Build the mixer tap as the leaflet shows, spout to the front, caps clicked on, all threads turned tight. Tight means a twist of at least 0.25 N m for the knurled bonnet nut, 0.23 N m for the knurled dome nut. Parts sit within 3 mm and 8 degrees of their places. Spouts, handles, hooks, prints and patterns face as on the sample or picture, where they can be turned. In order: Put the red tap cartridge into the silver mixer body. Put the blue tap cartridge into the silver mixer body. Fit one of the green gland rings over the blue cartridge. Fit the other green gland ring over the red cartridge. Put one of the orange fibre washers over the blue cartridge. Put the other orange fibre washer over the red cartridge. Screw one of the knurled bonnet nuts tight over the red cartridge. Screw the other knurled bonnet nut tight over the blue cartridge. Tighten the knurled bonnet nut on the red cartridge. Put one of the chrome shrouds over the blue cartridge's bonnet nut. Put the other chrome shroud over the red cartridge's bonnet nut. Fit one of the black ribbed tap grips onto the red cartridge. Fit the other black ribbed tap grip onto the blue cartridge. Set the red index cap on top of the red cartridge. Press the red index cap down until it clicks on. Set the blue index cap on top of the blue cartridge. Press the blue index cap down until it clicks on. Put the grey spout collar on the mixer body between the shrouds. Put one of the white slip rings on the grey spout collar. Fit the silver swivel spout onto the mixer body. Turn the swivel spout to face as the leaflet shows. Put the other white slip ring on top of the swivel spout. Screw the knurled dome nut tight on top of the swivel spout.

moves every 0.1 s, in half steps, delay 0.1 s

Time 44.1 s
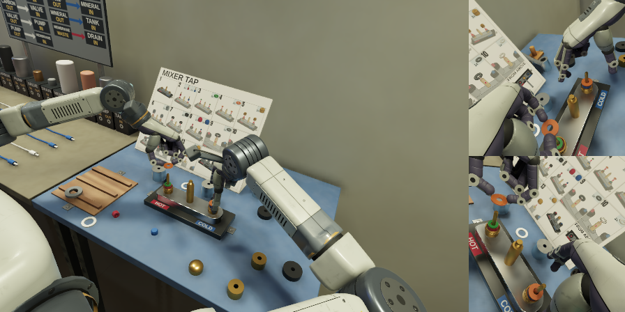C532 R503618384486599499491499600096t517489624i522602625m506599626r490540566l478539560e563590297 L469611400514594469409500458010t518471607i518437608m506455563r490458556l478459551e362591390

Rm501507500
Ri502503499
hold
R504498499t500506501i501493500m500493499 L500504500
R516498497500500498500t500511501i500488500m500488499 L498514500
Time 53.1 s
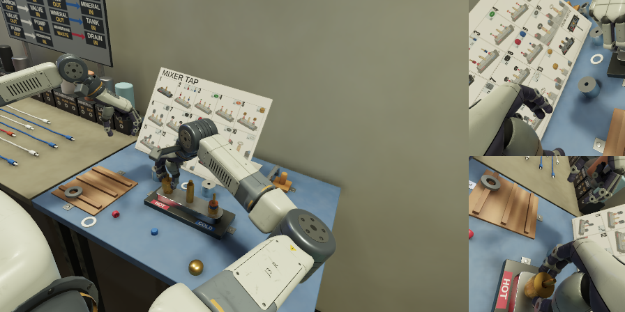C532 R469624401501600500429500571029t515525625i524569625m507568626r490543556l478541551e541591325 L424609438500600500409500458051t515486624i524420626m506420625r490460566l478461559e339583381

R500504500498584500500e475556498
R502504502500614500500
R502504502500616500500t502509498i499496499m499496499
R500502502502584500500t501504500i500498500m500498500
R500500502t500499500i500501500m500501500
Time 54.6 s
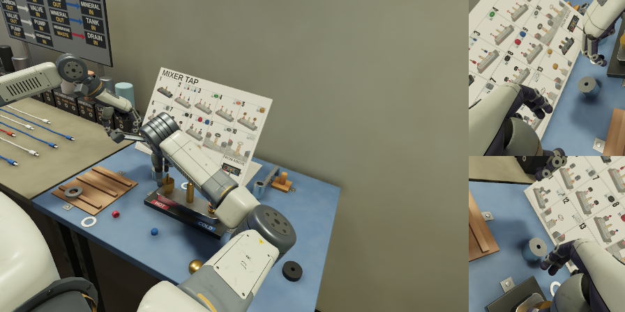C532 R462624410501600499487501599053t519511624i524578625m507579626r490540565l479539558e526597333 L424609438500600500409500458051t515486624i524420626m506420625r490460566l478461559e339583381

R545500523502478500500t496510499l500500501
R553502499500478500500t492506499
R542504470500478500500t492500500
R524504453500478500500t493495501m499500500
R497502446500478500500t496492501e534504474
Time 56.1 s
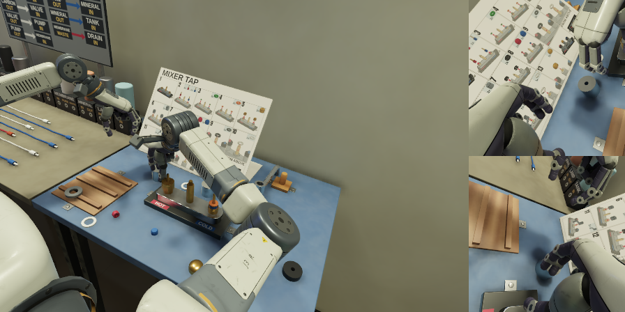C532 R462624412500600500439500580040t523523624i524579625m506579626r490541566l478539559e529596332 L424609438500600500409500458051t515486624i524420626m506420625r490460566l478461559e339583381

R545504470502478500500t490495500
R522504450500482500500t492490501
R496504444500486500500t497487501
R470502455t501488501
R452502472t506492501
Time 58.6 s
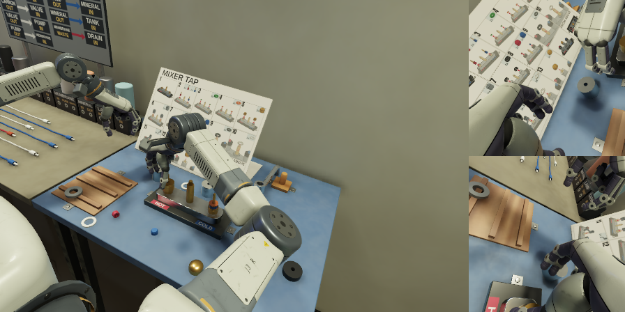C532 R462625408499600499430500571059t542505622i524579625m506579626r490541566l478539559e530597331 L424608437500600500409500458051t515486624i524420626m506420625r490460566l478461559e339583381

R540502475t475526500
R521504468t472519499
R510506476t471510499e520500484
Rt474502500
Rt475496500
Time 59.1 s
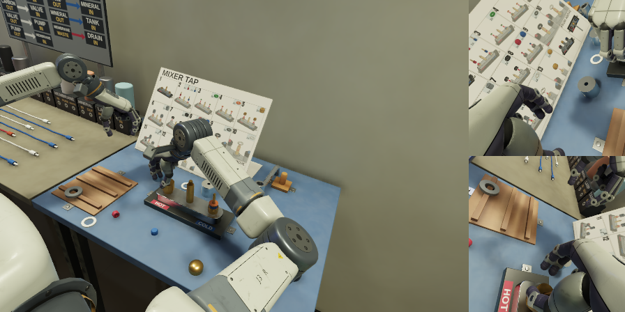C532 R465625401499600500429500571032t527532621i524579625m506579626r490541566l478539559e536598326 L424609437500600500409500458051t515486624i524420626m506420625r490460566l478461559e339583381

Rt473493500
Rt471490499
Rt471488499
Rt471487498
Rt473490499i500499500m500498499
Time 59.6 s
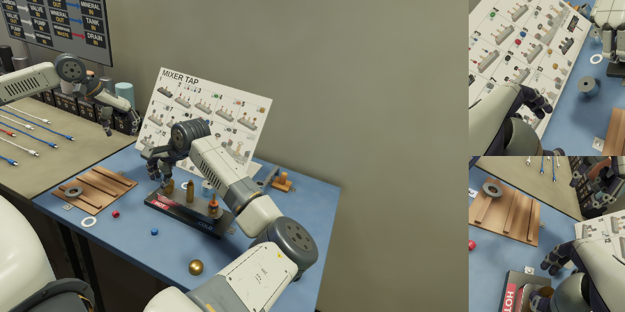C532 R464624400499600500429499571037t522527622i524579625m506579626r490541566l478539559e536598327 L423609437500600500409500458051t515486624i524420626m506420625r490460566l478461559e339583381

R530506511t488497502i500495500m500494500
R535506504t493496502
R526508499t499501500i500495500m500495500
Rt503498500i500495500m500495500
Rt502498500i500495500m500495500
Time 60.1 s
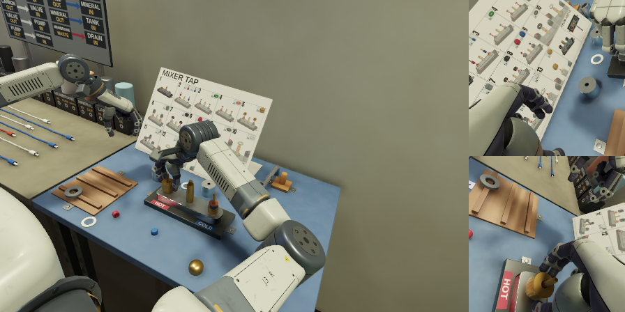C532 R469625401500600500429500571039t514518625i524572625m506572625r490541566l478539559e538598325 L425609438500600500409500458051t515486624i524420626m506420625r490460566l478461559e339583381

Ri500495500m500495500
R502500502500514500500i500495500m500495500
R502500502500536500500i500495500m500500499
R502500500500556500500t501506499i499498500m500497499
R502500498500562500500t502521495i498492497m500491496r500500498l500501498
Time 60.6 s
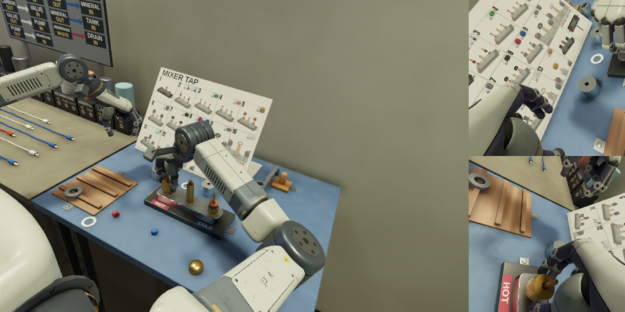C532 R468625401500600500444500583034t515518625i525567626m506568625r490541566l478539559e538599324 L424609438500600500409500458051t515486624i524420626m506420625r490460566l478461559e339583381

R504500499500564500500t503536488i497484494m500483493r500500497l501500497
R504500501500562500500t504541482i497478491m499478489l501501497
R502500500500564498500t503532488i497482494m499482492r500500497l501501497
R502500500500564498500t502529490i497484495m500484494r500500497
R502500500500564500500t503533488i496482494m500482493l500500498
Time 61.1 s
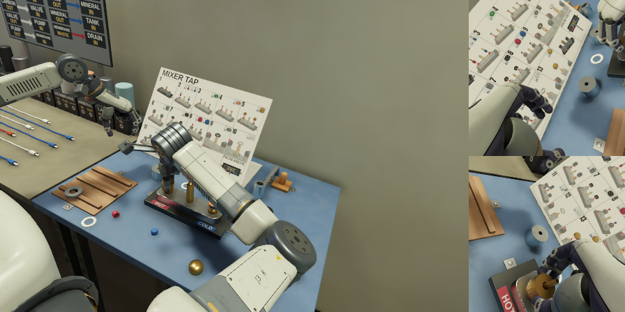C532 R468625400500600500494500600027t516525623i524566625m505566625r490541562l479540555e534601327 L424609438500600500409500458051t515486624i524420626m506420625r490460566l478461559e339583381

R504500499500562500500t503532488i497483494m500483493r500500497l500500498
R502500500500548500500t502527491i497485495m500485494l500500498e471496521
Rr500501497l500501498
R502500500500508500500t502531488i497483494m500483492r500501497l500501498
Rt503536485i497481493m499481491
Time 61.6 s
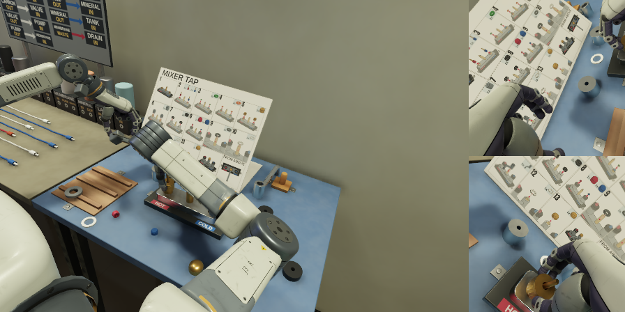C532 R468625401500600501526500597027t515524624i524566625m506567625r490541558l478541552e529601331 L424609438500600500409500458051t515486624i524420626m506420625r490460566l478461559e339583381

Rt504540483i497479492m499479490r500501498l500501499
R502500500500498498500t503529490i497485495m499485494r500501499
R502498500500488500500t501509498i499496499m500495498r500500501
R502498500500480500500t500499500i499502500m500501500l500499501
R502498500t500497500i500504500m500504500
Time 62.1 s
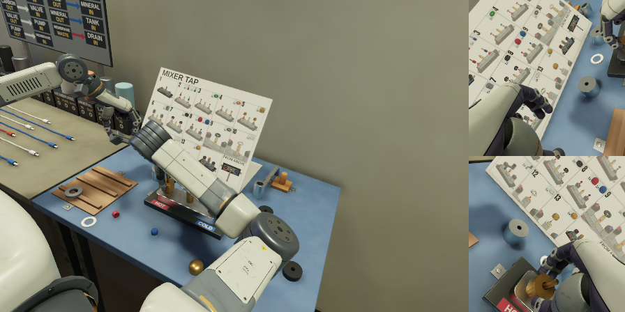C532 R469625400500600500520500598029t517523624i525567625m506567625r490542557l478542551e530601330 L424609438500600500409500458051t515486624i524420626m506420625r490460566l478461559e339583381

R500498500500482500500t499495500i500505500m500506500
R498498500498448500500t498490500i499511500m500512500r500498503l501498502
R498500502498418500500t499493500i499509500m500509500r500497503l501498503
R500500510500434500500t499496500i499505500m500505500r500499506l501499505
R491502518502466502500l500500504
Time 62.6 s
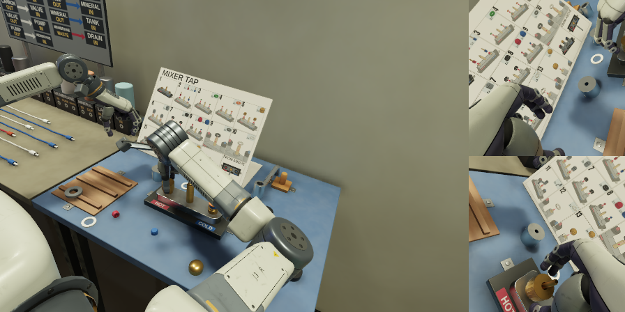C532 R469625401501600500480501598049t515514624i524579625m506579625r491539561l479539555e535599326 L424609438500600500409500458051t515486624i524420626m506420625r490460566l478461559e339583381

R469502518500474502500t500501500r500500503l500500503
R452500515500466502500r500500502l500500502
R451498523500458500500l500500502
R461500533502458500500t503507501
R481500542502456500500t502511500r499501501
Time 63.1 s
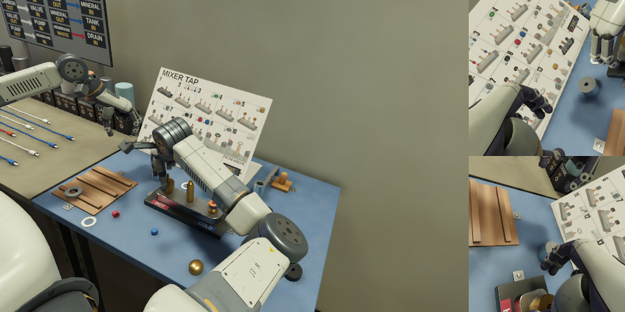C532 R461625405501600500454501589061t516503624i524578625m506579625r491539565l478539559e530598330 L424609437500600500409500458051t515486624i524420626m506420625r490460566l478461559e339583381

R501500542502456502500t500517500
R525500536500460502500t496523500
R541500525502464502500t489527500
R552502505502476500500t481530499
R553502487t474530499
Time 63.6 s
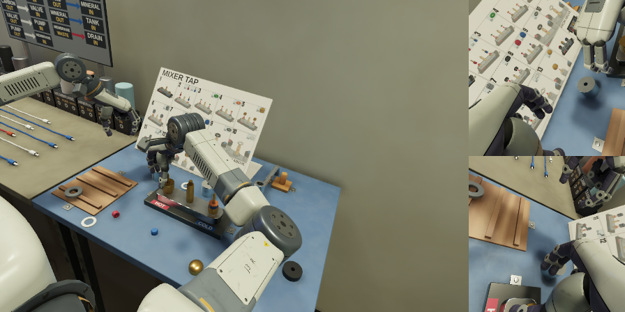C532 R462625408499600499430500572055t541508623i524578625m506579625r490540566l478539560e531597331 L423608437500600500409500458051t515486624i524420626m506420625r490460566l478461559e339583381

R540504475t469525498e540502471
R525504469t470502501i500495500m500495500e534500474
R522502476t476488502
R528502485t482482502m500495500 L505502503500500500500
R529502493t486480502i500496500m500495500
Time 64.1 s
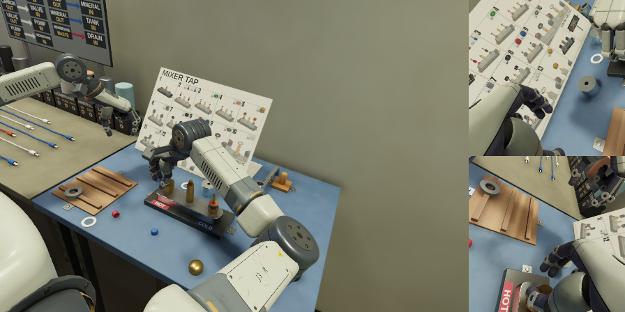C532 R466625401500600500429500571034t528525623i524574625m506574625r490540566l478539560e537598326 L423609438500600500409500458051t515486624i524420626m506420625r490460566l478461559e339582381

Ri500496500m500495500
R504502499i500496500m500495500
R498500500500504500500i500496500m500495500
R498500500500526500500t500509500i500498500m500498499
R502500498500548500500t501524497i499492498m500492497r500500498l501500498 L500500500
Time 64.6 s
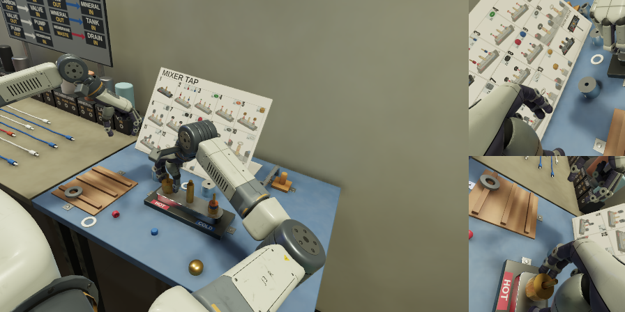C532 R468625401500600500433500574041t515512624i524568625m506568625r490540566l478539560e538598325 L424609438500600500409500458051t515486624i524420626m506420625r490460566l478461559e339582381

R504500497500560500500t503539490i498486495m499486493r500500497l501500497
R502500500500562500500t504541484i497481493m499481491
R502500502500564500500t505536485i497481493m499480491r500500497l501500497
R502498502500564500500t507539483i497477492m499477490r500500497
R504498501500564500500m499476490l501501498
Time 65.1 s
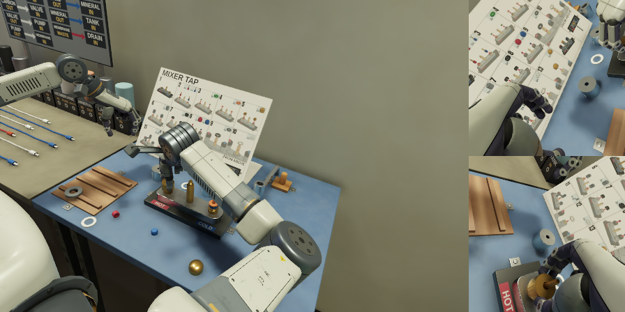C532 R468625400500600500478500597027t512525623i524566624m506567625r490540561l479539556e536600326 L424609438500600500409500458051t515486624i524420626m506420625r490460566l478461559e339582381

R504500501500564498500r500501497l500500498
R504500499500564498500t511539482l500500498
R506500499500560498500
R506500499500540500500t515540482m496475488r500501498l500501498e478498516
hold
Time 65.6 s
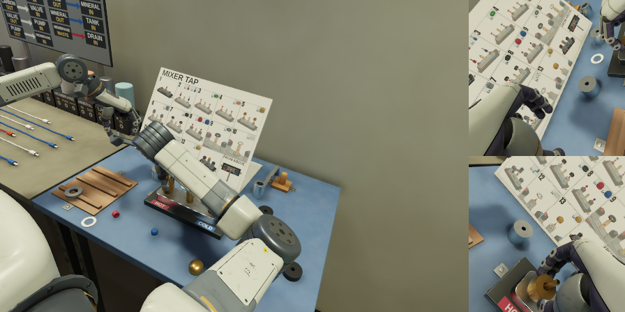C532 R468625401500600501523499597025t507525623i526564624m507568625r490541558l479540553e529601330 L424609438500600500409500458051t515486624i524420626m506420625r490460566l478461559e339583381

Rt519540482r500501498
Rm505481491l500501499
Ri494478491m506483492r500501499
R502500500500512498500
R500500500500524500500
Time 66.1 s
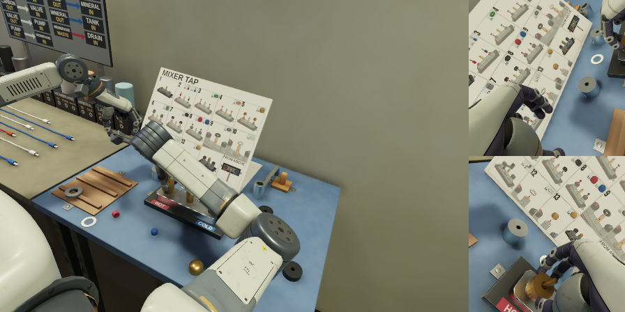C532 R469625400500600501526499596024t511525623i526566625m503563624r490542556l478541551e529601331 L424609438500600500409500458051t515486624i524420626m506420625r490460566l478461559e339583381

R500500500500526500500
Rt517540481i495476490m502481490r499501499
hold
hold
Rt517541481i493475490
